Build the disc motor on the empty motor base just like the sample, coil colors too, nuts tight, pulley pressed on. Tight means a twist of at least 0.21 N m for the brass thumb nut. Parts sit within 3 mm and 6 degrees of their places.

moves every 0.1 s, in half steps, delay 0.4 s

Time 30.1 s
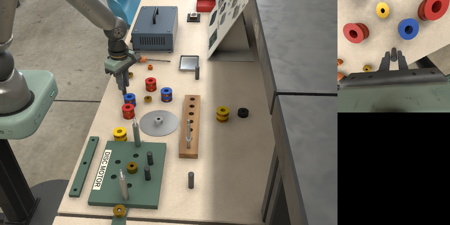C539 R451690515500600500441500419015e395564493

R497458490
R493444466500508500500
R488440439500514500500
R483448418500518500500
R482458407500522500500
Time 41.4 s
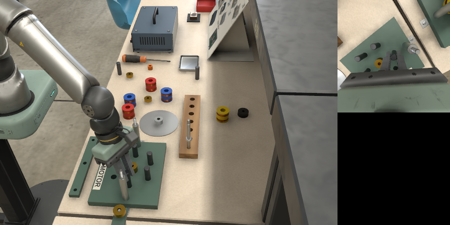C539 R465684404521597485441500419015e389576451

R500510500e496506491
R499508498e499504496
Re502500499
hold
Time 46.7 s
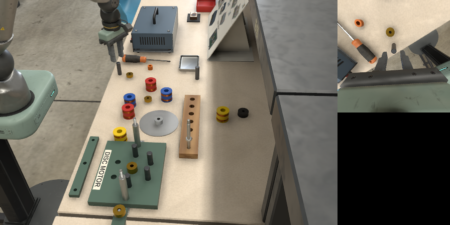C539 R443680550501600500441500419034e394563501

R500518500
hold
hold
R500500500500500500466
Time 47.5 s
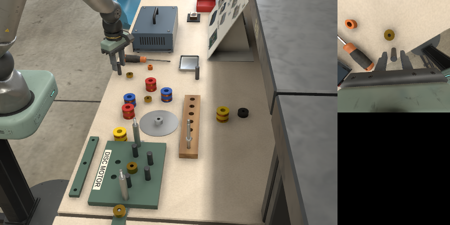C539 R443690550500600500441500419033e400567502

hold
R499480498
R500458493e471484484
R503444473e458476476
R505440449e446472472
R505450425
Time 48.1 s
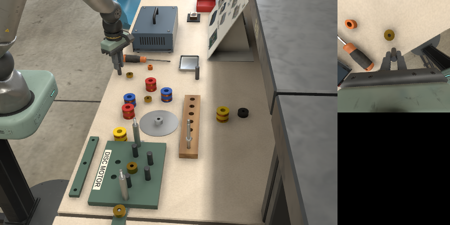C539 R443689550500600500441500419015e400567502

R507466407
R510482397
R512492393
R511498391
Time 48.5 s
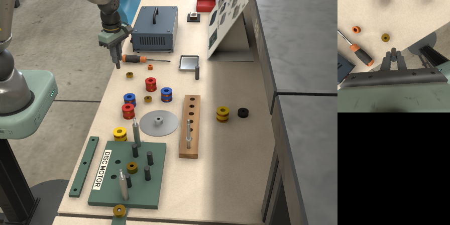C539 R444677542500600500441500419015e391562498

R509500393
R510500394
R512502393
R511502391e497504465
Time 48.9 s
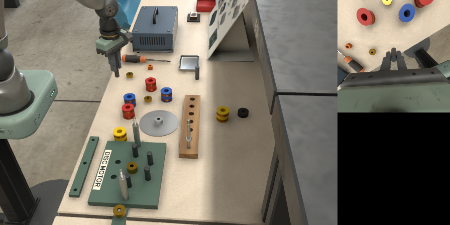C539 R446674519500600501441500419015e381559492

R509500393e498506462
R509500393e500508463
R510502394
R509502393
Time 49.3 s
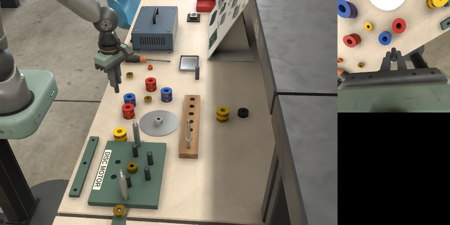C539 R448674495500600501441500419015e378558487

R509500393
R510500394
R511502391
R509504393e509524444
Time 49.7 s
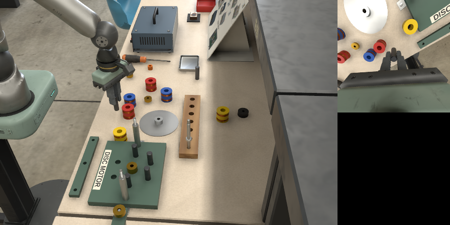C539 R450674471500600501441500419015e379560478

R510508397
R510522407
R508534423
R504536450
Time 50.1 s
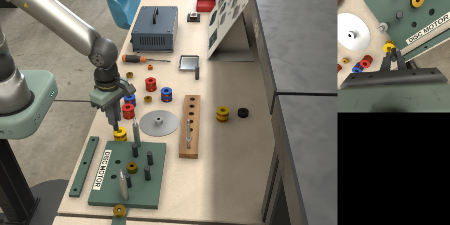C539 R453675447500600501441500419015e381564469

R502530479
R502518496
hold
hold
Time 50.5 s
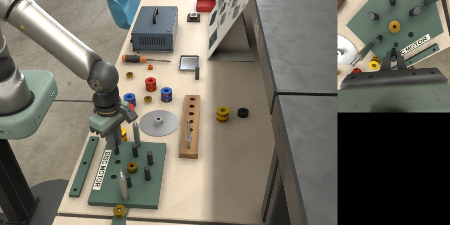C539 R454680428500600501441500419015e384570456

hold
R500488500499496498500
R497476500497492495500
R496476501493486487500
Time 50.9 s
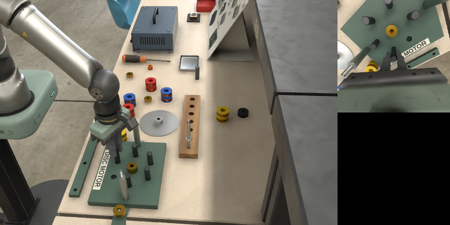C539 R455683427500600500441500419015e386573454

R494484499490478483500
R493492497489474481500
R493498500490474480500
R493500500492474479500
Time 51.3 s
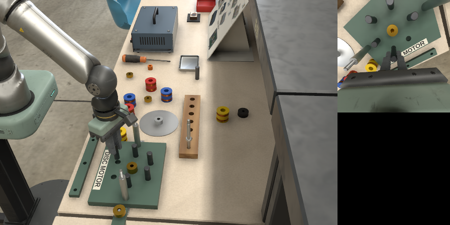C539 R454680427503600498445500417015e384571455

R493502500492472479500
R494504502492472479500
R495508503495474479500
R497508502497480482500
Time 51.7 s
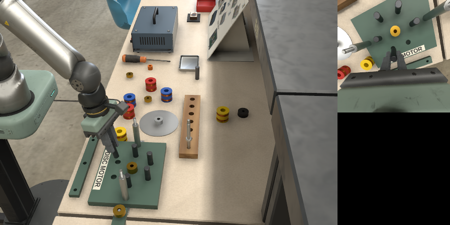C539 R453679427519598493462500407015e377567459

R500508500498484484500
R500510500499488488500
R498512501500492493500
hold
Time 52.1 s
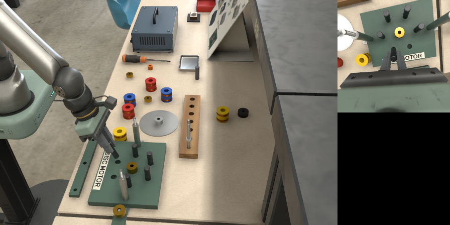C539 R452680427536593493481500402015e369565457

hold
hold
R500488500500500503500
R500476500500500507500
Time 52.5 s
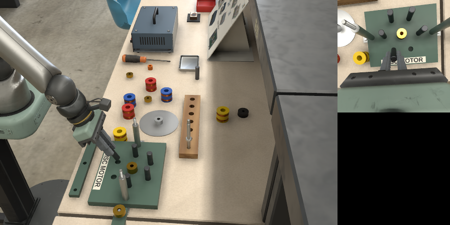C539 R452683427543590496489500401015e364567452

R502478499501500519500e513496511
R504486499504500529500e532504504
R509494499504500534500
R510500500502500533500
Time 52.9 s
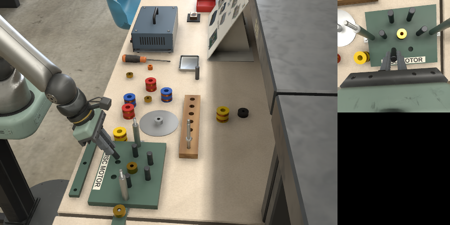C539 R452681427542591496490500401015e364567452

R507508500502500530500
R504514499503500528500
R502516499501500519500
R500516500500500510500
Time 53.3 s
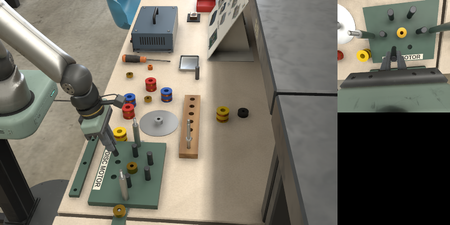C539 R453678427521598498490500401015e370568454

R498508501501500504500
hold
hold
hold
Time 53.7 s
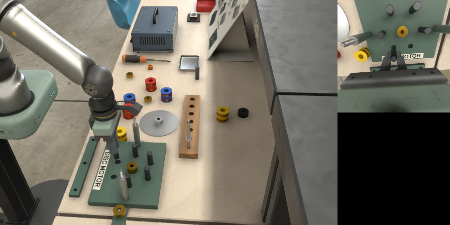C539 R454681427504600499490500401015e379572451

R502500499
R502504499
R500508500
R500510500
R500510500
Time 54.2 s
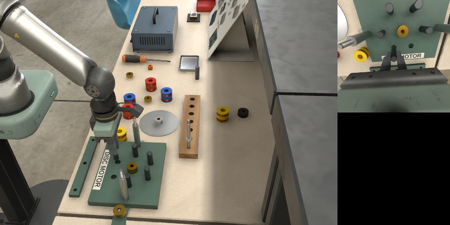C539 R454682427503600500490500401015e381573450

R500508500
R498508501
R498508501
R500510500
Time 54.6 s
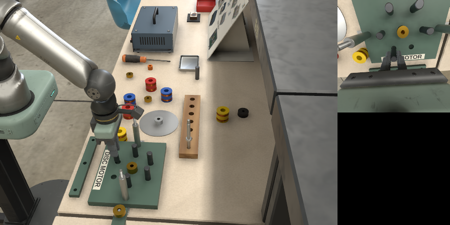C539 R454684427503600500490500401015e381573450

R499510498
R500500500
hold
hold
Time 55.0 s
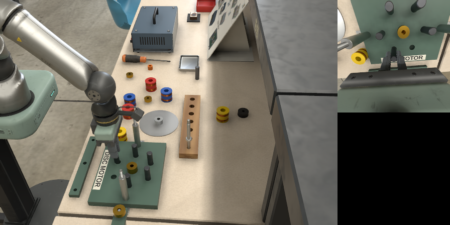C539 R454685427503600500490500401015e382574449

hold
hold
hold
hold
R499502498
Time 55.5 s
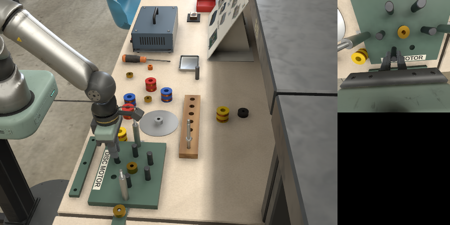C539 R454685427503600500490500401015e382574449

R499506498
R499510498
R500514500
hold
R502500499
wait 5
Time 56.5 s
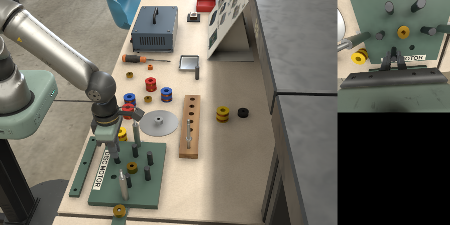C539 R454685427503600500490500401015e382574449

R497486500
R497476500
R500482500
hold
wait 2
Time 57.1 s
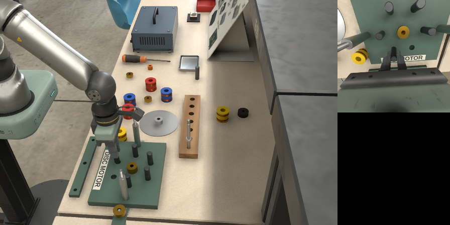C539 R454684427503600500490500401015e382573450

hold
R500504500
R500508500
R500510500
R500508500
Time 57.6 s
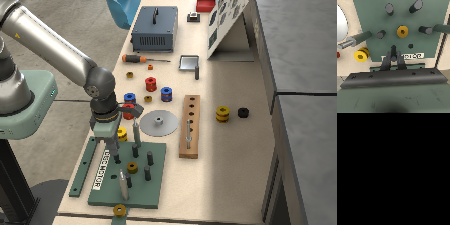C539 R454682427503600500490500401015e381573451

R498508501
R498508501
R500508500
R500508500
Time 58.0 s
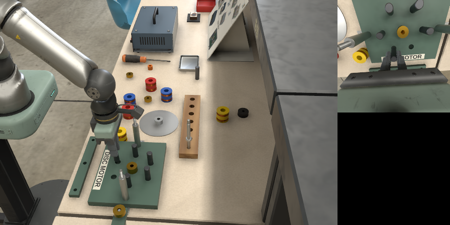C539 R454683427503600500490500401015e381573450

R500510500
R500514500
R500500500
hold
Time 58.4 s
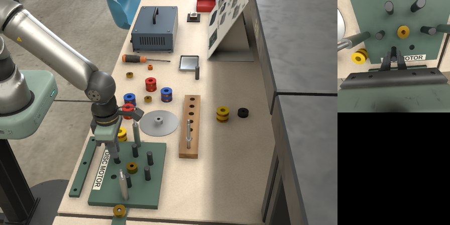C539 R454685427503600500489500401015e382574450

hold
R500500500
hold
hold
hold
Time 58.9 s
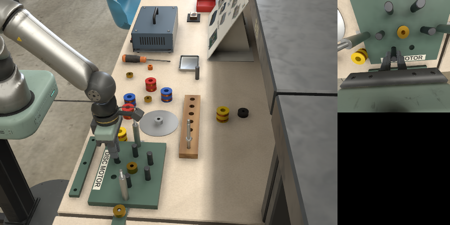C539 R454685427503600500489500401015e382574450

R500504500
R500508500
R500512500
R500514500
R500516500
R502500499
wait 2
R498500501
hold
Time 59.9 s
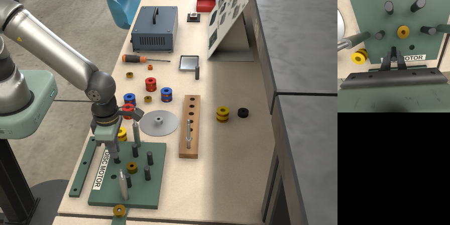C539 R454685427503600500489500401015e382574450

hold
hold
R498502501
R498504501
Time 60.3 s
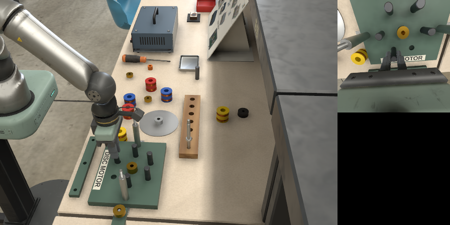C539 R454685427503600500490500401015e382574450

R498506501
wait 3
R497506502
R498506501
hold
R497506500
hold
R497504500
R499504498
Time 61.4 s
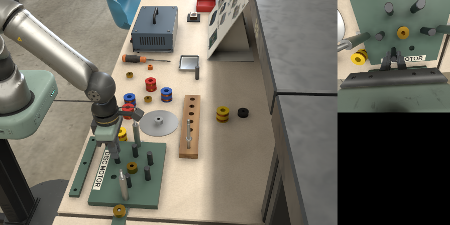C539 R454685427503600499490500401015e382574450

R500504500
R500504500500500500500
R500506500
R500506500
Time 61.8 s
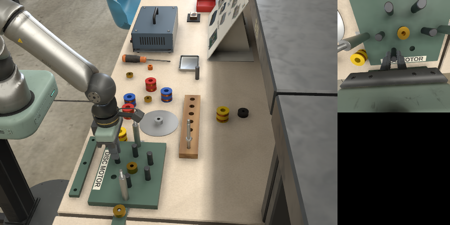C539 R454686427504600500490500401015e383574449

R500506500
R500506500
R500506500
R500508500501500502500
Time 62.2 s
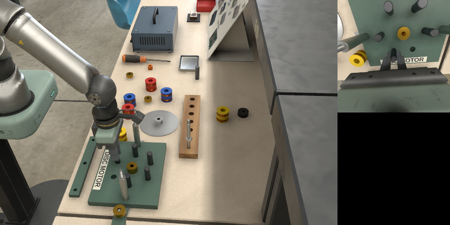C539 R454688427504600500489500401015e383575449

hold
R497508500501500502500
R497506500
R497506500501500502500
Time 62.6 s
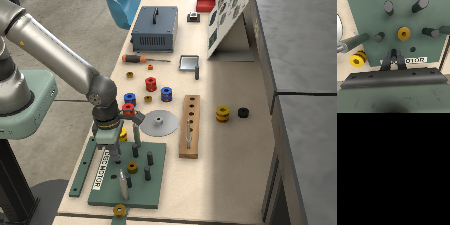C539 R454688427503600500490500401015e383575449

hold
R500500500500500500500
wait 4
R500500500500500500510
R500500500500500500508
